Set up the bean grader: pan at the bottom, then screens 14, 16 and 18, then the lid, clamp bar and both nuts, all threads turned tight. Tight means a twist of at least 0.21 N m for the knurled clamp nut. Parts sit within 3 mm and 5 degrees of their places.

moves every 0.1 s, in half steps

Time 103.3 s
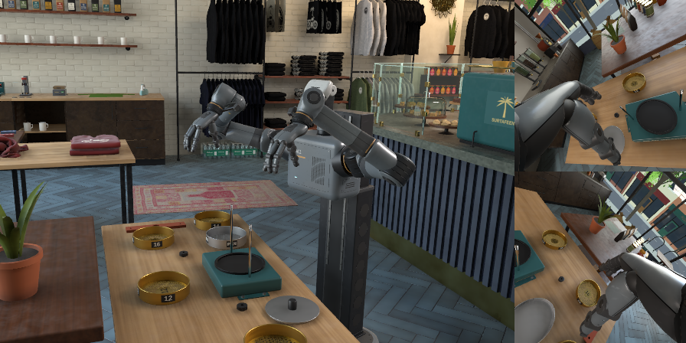C514 R455593731500600500423500436096t517487622i529606624m506607625r482607621e465589826 L526587637500600500576500565096t517513622i529394623m506393625r482393621e619593650

hold
R500498500t500506502i499494501m500494500r501494500
R500496500t500511502i499489501m500488500r501488500
Rt500512501i499489501m500488500r501489500
Rt500512500i499488500m500488500r501489500
Rt500510500i499488500m500488500r501488500
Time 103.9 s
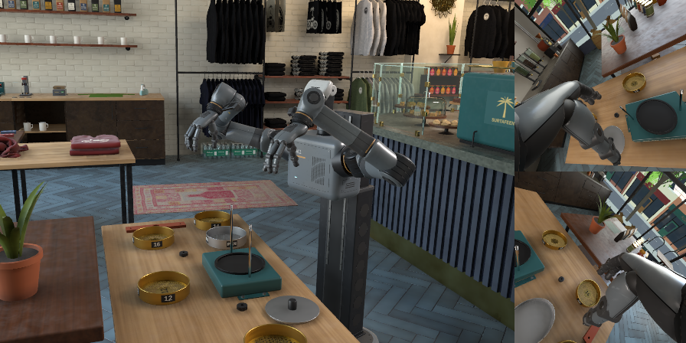C514 R455593731500600500423501436075t517501624i528592625m506593625r483593621e465588826 L526587637500600500576500565096t517513622i529394623m506393625r482393621e619593650

Rt500511500i499489500m500488500r501489500
Rt500512500i499489500m500488500r501488500
Rt500511500i499488500m500488500r501488500
Rt500510500i499488500m500488500r501488500
Rt500509500i499494500m500495500r500495500
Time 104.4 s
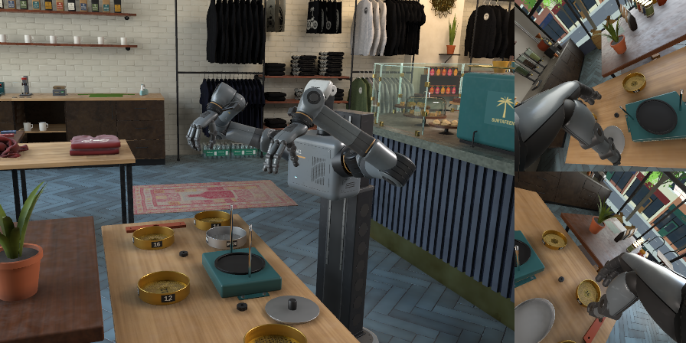C514 R455593731500600500423500436039t517517624i526573625m506574625r485574621e465588826 L526587637500600500576500565096t517513622i529394623m506393625r482393621e619593650

Rt500500499i500499500m500498500r500495500 L500498500
R500492500t500508498i499493498m500496499e500492500 L500492500e500492500
R500482500t500502500i500498500m500497500e500482500 L500482500e500482500
R502470501t500506499i500496499m500498499e500470500 L502470501e502470501
R502460501t501518496i499491498m500495499e500462500 L502460501e500462500
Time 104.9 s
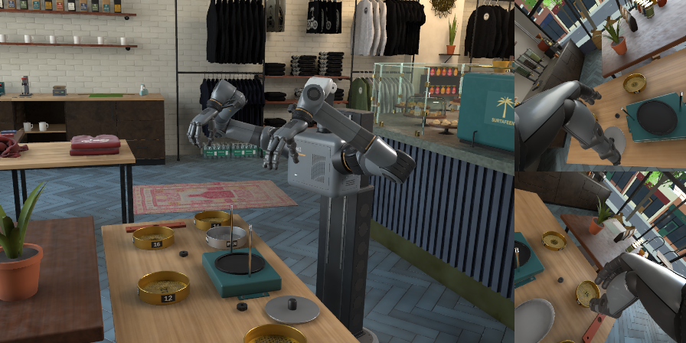C514 R455589730500600500423501436027t517525623i525567624m506569624r485569621e465585826 L526583637500600500576500565096t517513622i529394623m506393625r482393621e619589650

R502448501t500503500i500499500m500499500e500456497 L502450501e496456499
R500450500t500495502i500505501m500501501e498456496 L500450500e496456499
R500454500m500503501e500458497 L500454500e497458500
R498464499e500464500 L500464500e500464500
R499464502e500466500 L500464500e500466500
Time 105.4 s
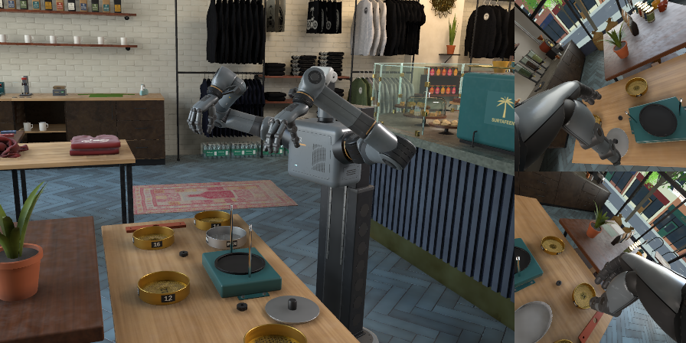C514 R455576730500600500423501436027t517525624i526569624m506569625r485569621e465574825 L526571637500600500576500565096t517513622i529394623m506393625r482393621e618578649

R500466500e500466503 L500466500e500466500
R500466500e500466500 L500466500e500466500
R500466500e500466500 L500466500e500466500
R500464500e500466500 L500464500e500464500
R500468500e500466503 L500468500e502466501
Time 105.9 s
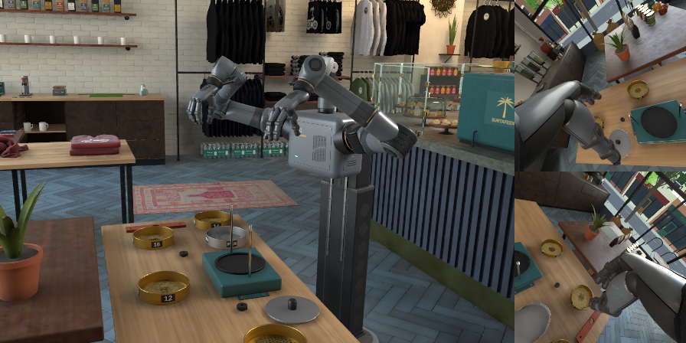C514 R455567730500600500423501436028t517525624i526569624m506569625r485569621e465564825 L526561637500600500576500565096t517513622i529394623m506393625r482393621e618568649

R502468501e499468502 L500468500e500468500
R502462501e500462500 L502462501e500464500
R500464500e500462500 L500462503e500462500
R500462500e500462500 L500462500e500462500
R500462500e500462500 L500464500e500462500
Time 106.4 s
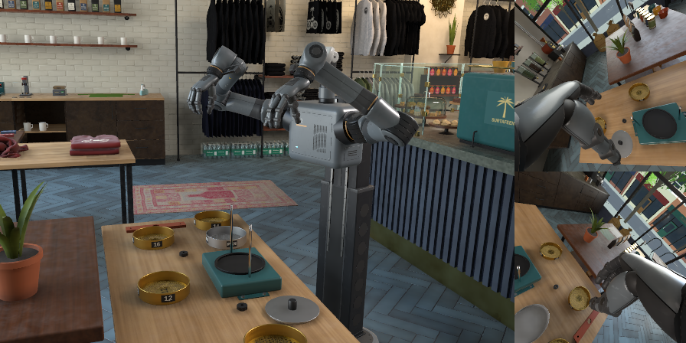C514 R455557731500600500423500436028t517525624i526569624m506569625r485569621e465554825 L526552637500600500576500565096t517513622i529394623m506393625r482393621e618558649

R500462500e500462500 L500464500e502462501
R500466500e499466502 L500466500e500464500
R500470500e501464506 L500468500e504462501
R500480500e503470507 L500478500e507470500
R500490503 L502490501
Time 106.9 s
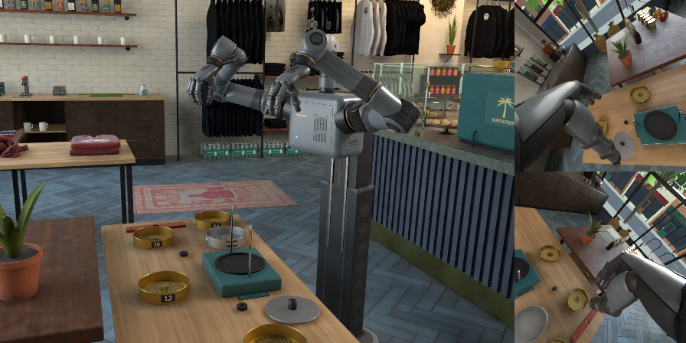C514 R455549730500600500423500436028t517525624i526569624m506569625r485569621e465545826 L526543637500600500576500565096t517513622i529394623m506393625r482393621e619549650

hold
hold
hold
hold
B500500501
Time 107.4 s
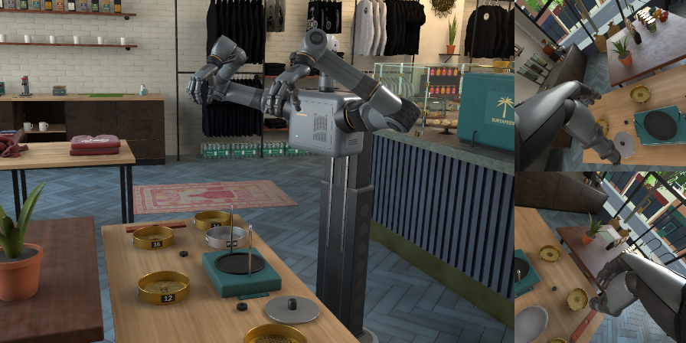C514 R455549731500600500423501436028t517525624i526569624m506569625r485569621e465545826 L526543637500600500576500565096t517513622i529394623m506393625r482393621e619549650

B500500509
B500500526
R502500497 B500500546
R505498494 L506500495 B500500559
R506498492 B500500562
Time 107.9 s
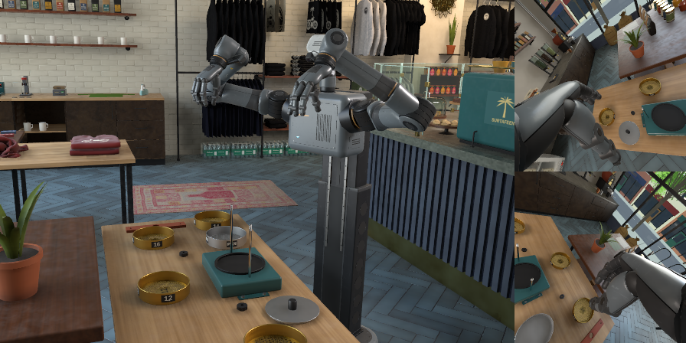C514 R461549716501600500431500427028t517525624i526569624m506569625r485569621e460545812 L542543631500600500568500573096t517513622i529394623m506393625r482393621e633549654

B500500556
B500500543
B500500525
R493500507 L491498505
R494500505
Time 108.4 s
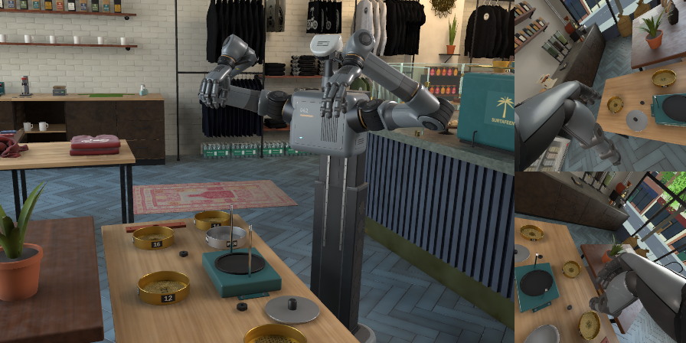C514 R471548700500600501442500419028t517525624i526569624m506569625r485569621e456545794 L563543626500600500557500582096t517513622i529394623m506393625r482393621e650549662

L496500501
R500500500
hold
hold
hold
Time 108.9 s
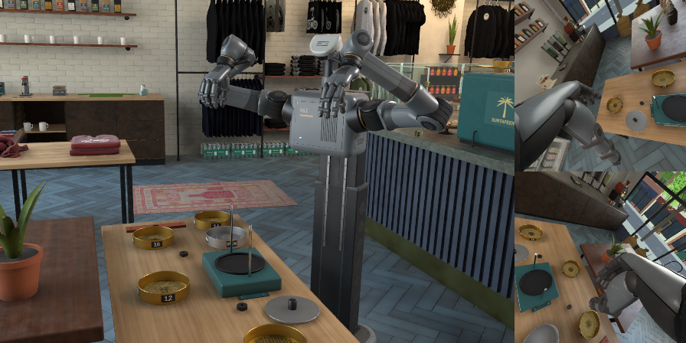C514 R471549700500600500441500419028t517525624i526569624m506569625r485569621e456545795 L562543626500600500558500582096t517513622i529394623m506393625r482393621e649549662

hold
hold
R499504498500502500500
R496514493499506498500
R493528485497510497500
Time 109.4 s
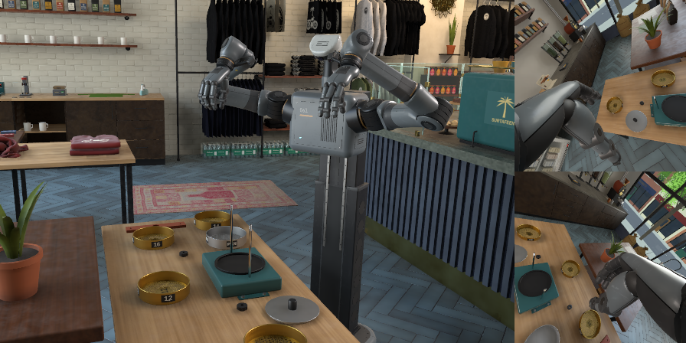C514 R470551699501600500439500421028t517525624i526569624m506569625r485569621e456545795 L562543626500600500558500582096t517513622i529394623m506393625r482393621e649549662

R487546479495516497500
R482562473493522495500
R481580469490526495500
R483594468488528495500
R489608469485528492500e497558497
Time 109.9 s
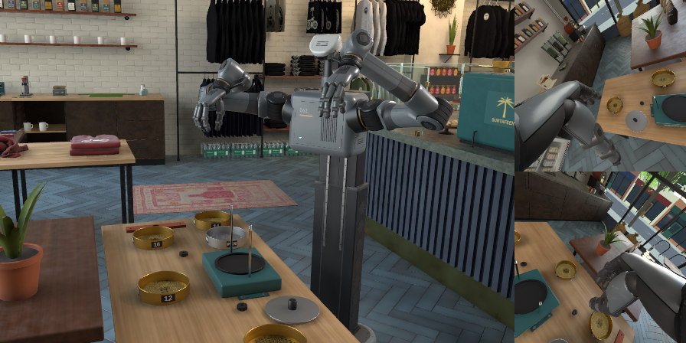C514 R466571691505599491423498436028t517525624i526569624m506569625r485569621e455553794 L562543626500600500558500582096t517513622i529394623m506393625r482393621e649549662

R493618474483528493500
R493626482485526497500 L498500501
R490626495487520500500e508574512
R488626508490514506500e512584524
R489622520495508512500e519586531
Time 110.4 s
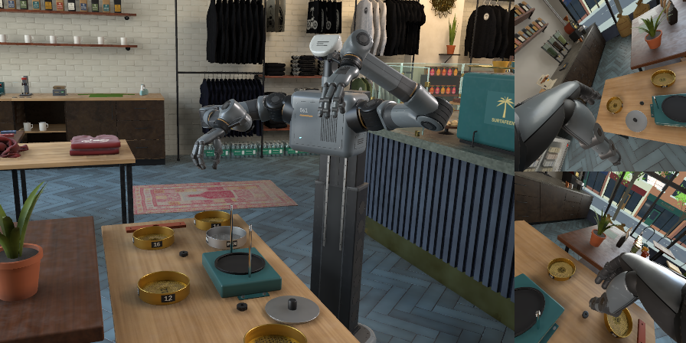C514 R463605689501598479413491452028t517525624i526569624m506569625r485569621e457572797 L562543626500600500558500582096t517513622i529394623m506393625r482393621e649549662

R491620532497506515500e525584539
R498616541499504517500e532580544
R509612550499504517500e539578551
R520604557499502517500e547574557
R529598562500500516500e554568559 L503500500
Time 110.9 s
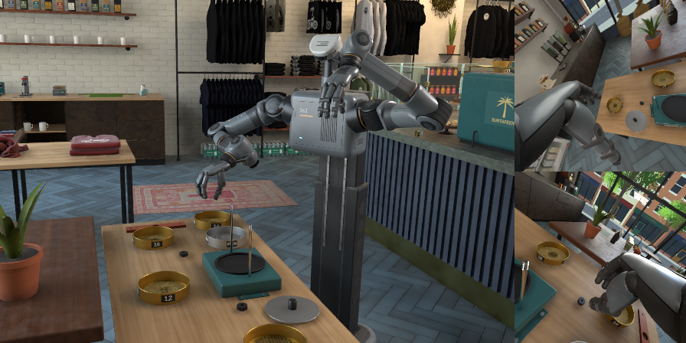C514 R465635702486597478414478454028t517525624i526569624m506569625r485569621e466594809 L562543626500600500558500582096t517513622i529394623m506393625r482393621e649549662

R539586564500498516500e558558561
R548578567500498516500e561550564
R553564568500498516500e562542563
R556552565500498513500e562532560
R555542561499498511500e562524557
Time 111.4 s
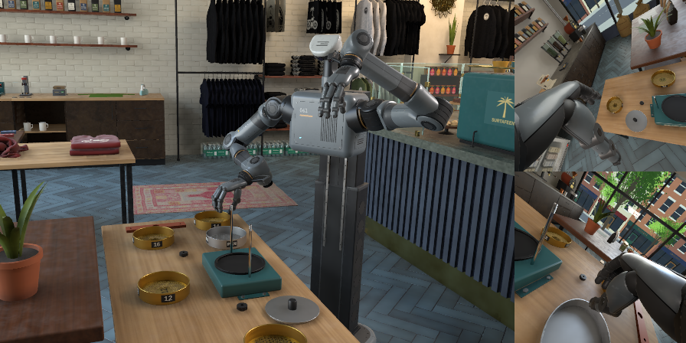C514 R479653720474594478418467453028t517525624i526569624m506569625r485569621e482606826 L562543626500600500558500582096t517513622i529394623m506393625r482393621e649549662

R554534556499496511500e560516554
R553526549501496510500e556512547
R549518545502496509500e551506541
R543512537501498507500e543502534
R533508529500498506500e535500528
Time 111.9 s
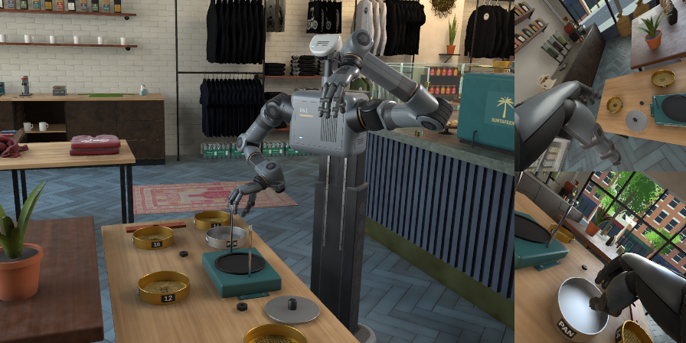C514 R492658732467592478423460450028t517525624i526569624m506569625r485569621e497609838 L562543627500600500558500582096t517513622i529394623m506393625r482393621e649549662

R525506520e527500522
R517502514500498503500e517498514
hold
R501502502
hold
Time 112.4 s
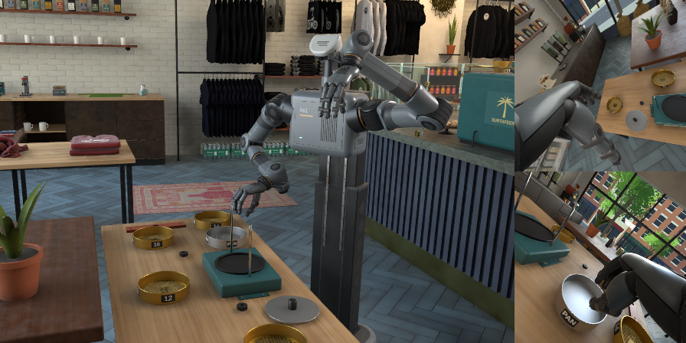C514 R495659735466591477424459449028t517525624i526569624m506569625r485569621e501608842 L562543626500600500558500582096t517513622i529394623m506393625r482393621e649549662

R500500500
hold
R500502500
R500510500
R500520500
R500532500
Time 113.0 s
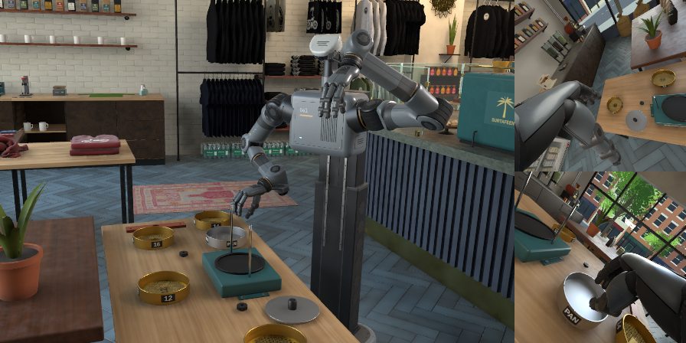C514 R495662735466591477424459449028t517525624i526569624m506569625r485569621e501609841 L562543626500600500558500582096t517513622i529394623m506393625r482393621e649549662

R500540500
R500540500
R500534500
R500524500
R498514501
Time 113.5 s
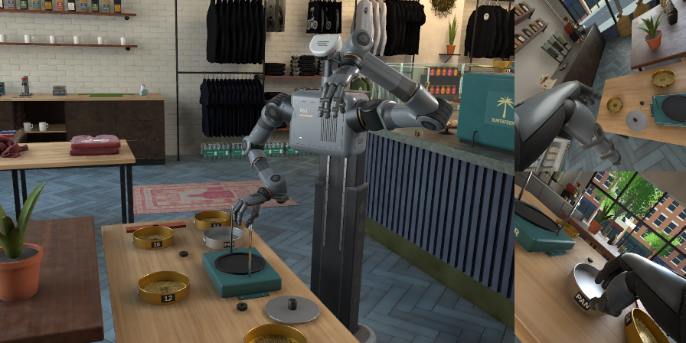C514 R495670735466591477424459449028t517525624i526569624m506569625r485569621e503611840 L562543626500600500558500582096t517513622i529394623m506393625r482393621e649549662

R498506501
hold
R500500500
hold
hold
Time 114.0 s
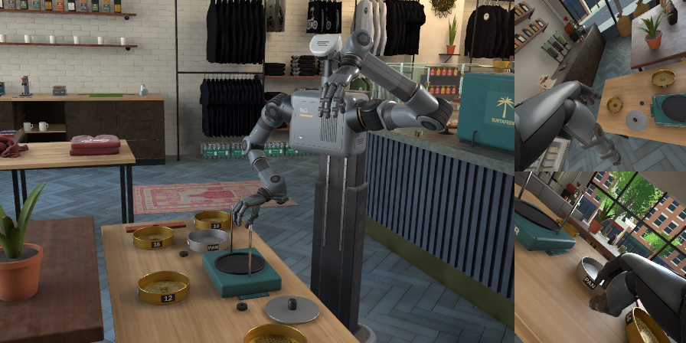C514 R495671735466591477424459449028t517525624i526569624m506569625r485569621e503611840 L562543626500600500558500582096t517513622i529394623m506393625r482393621e649549662

hold
R495500494500504500500
R490500488502506499500
R482498479502510499500
R472498471500516500500e505528466
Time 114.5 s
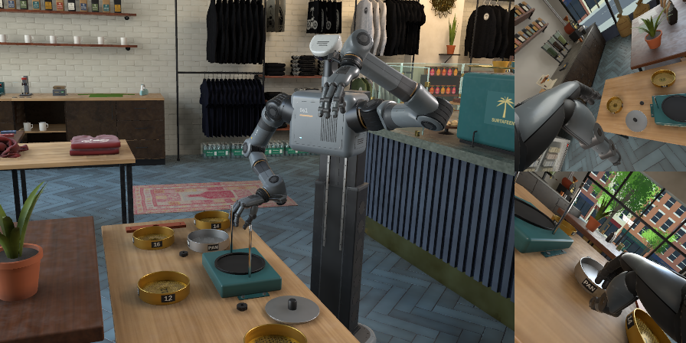C514 R492671732465592480421460454028t517525624i526569624m506569625r485569621e504614837 L562543627500600500558500582096t517513622i529394623m506393625r482393621e649549662

R465500462501520502500e508536454
R461498457503522500500e510538447
R465498462502520499500
R471498470500516500500
R479498479500512500500
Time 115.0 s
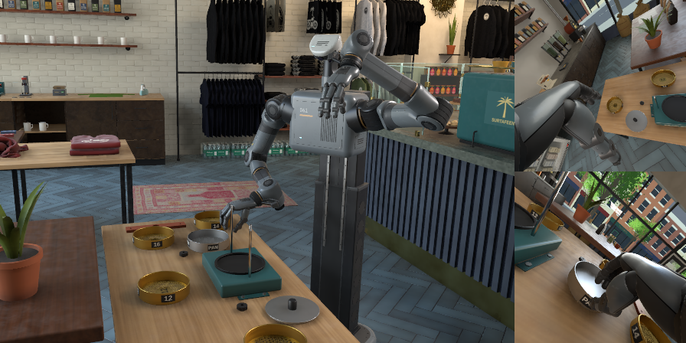C514 R482671722462592487414460468028t517525624i526569624m506569625r485569621e506622825 L562543626500600500558500582096t517513622i529394623m506393625r482393621e649549662

R488500486500508500500
R495500494
hold
hold
hold
R498510501t500507500i500496500m500495500r500494500
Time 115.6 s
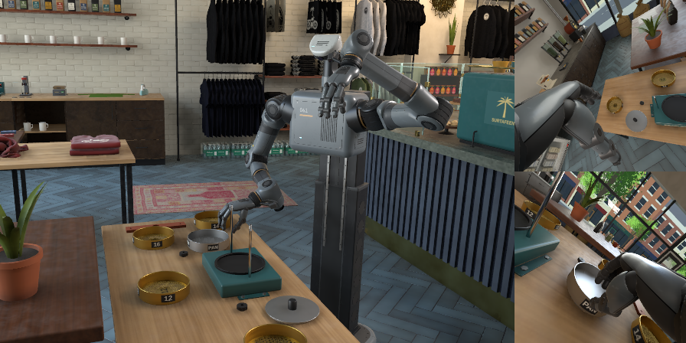C514 R481671721462592488414460470028t517525624i526569625m506569625r485569621e507624822 L562543626500600500558500582096t517513622i529394623m506393625r482393621e649549662

R498520501
R500528500t500507500i500496500m500495500r501494500
R500532500t500506500i500496500m500495500r501494500
R500532500t500505500i500496500m500495500r501494500
R500526500t500506500i500495500m500495500r501494500
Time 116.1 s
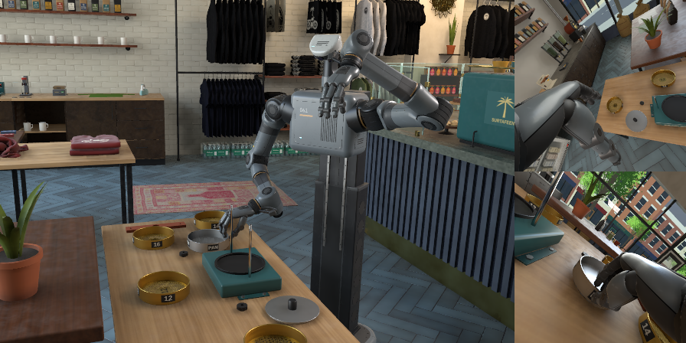C514 R481678721462592488414460470011t517534624i525563625m506561625r486559621e508625821 L562543626500600500558500582096t517513622i529394623m506393625r482393621e649549662

R500520500t500506500i500495500m500495500r501494500
R500514500i500495500m500495500r500499499
R500508500t500500499i500495500m500494500
Ri500495500m500495500
R498504501t500509497i500497499m500498499r500498499
